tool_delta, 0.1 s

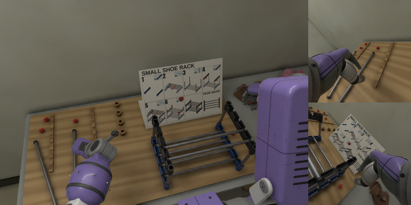R 427 737 596, 0 100 0, -64 0 77, 12, tips 15 28 124, 15 66 126, 7 44 74, -10 40 66. L -243 852 432, -4 98 20, 92 11 -37, 12, tips 15 -28 124, 15 -66 126, 7 -43 74, -10 -40 66. Base. Camera 982, 2 77 63, 100 -3 0

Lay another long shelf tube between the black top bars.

R500500500500500500499t500500500i500500500m500499500r500500500 L483472519502502470499t500500500i499500500r500501499
